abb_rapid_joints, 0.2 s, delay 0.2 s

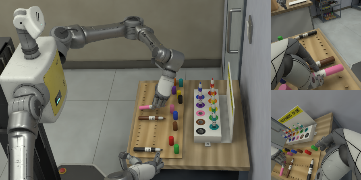R joints 11 72 -5 92 -51 68 -154, 521 -346 177, -27 91 -32, 93 16 -34, 104, tips 9 -10 133, 25 112 135, 6 113 135, -11 113 131. L joints 66 49 -59 105 115 -70 -21, 528 64 53, -39 1 -92, 1 100 0, 5, tips 16 -36 135, 17 -66 136, 7 -47 77, -10 -43 69. Torso joints 659. Base. Camera 708 -1314 1269, -14 77 -63, 99 10 -10
T_ROB_R: MoveAbsJ [11.2,71.6,-5.0,92.2,-50.9,67.5,-154.2], vmax, fine, tool0;
T_ROB_R: g_MoveTo 103.7;
T_ROB_R: Set_thumb [8.8,-10.0,133.1];
T_ROB_R: Set_index [24.9,112.3,134.9];
T_ROB_R: Set_middle [6.5,112.7,135.3];
T_ROB_R: Set_ring [-11.4,113.1,131.3];
T_ROB_L: MoveAbsJ [66.0,48.8,-58.9,104.7,115.3,-70.2,-21.0], vmax, fine, tool0;
T_ROB_L: g_MoveTo 4.6;
T_ROB_L: Set_thumb [16.1,-36.0,134.5];
T_ROB_L: Set_index [16.7,-66.3,135.6];
T_ROB_L: Set_middle [7.3,-47.2,77.3];
T_ROB_L: Set_ring [-10.4,-43.3,68.7];
Set_torso [659.3];
Set_base [0.0,0.0,0.0];

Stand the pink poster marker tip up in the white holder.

T_ROB_R: MoveAbsJ [11.3,71.7,-5.0,92.2,-50.9,67.6,-154.1], vmax, fine, tool0;
T_ROB_R: Set_thumb [8.8,-9.9,133.1];
T_ROB_R: Set_index [24.9,112.2,134.9];
T_ROB_R: Set_middle [6.5,112.7,135.4];
T_ROB_R: Set_ring [-11.4,113.0,131.4];
T_ROB_L: MoveAbsJ [71.2,52.6,-59.4,112.7,106.0,-64.8,-16.1], vmax, fine, tool0;
T_ROB_L: g_MoveTo 0.0;
T_ROB_L: Set_thumb [16.0,-39.6,133.7];
T_ROB_L: Set_index [17.0,-62.9,134.8];
T_ROB_L: Set_middle [7.2,-47.0,77.5];
T_ROB_L: Set_ring [-10.4,-43.3,68.5];
Set_torso [657.9];
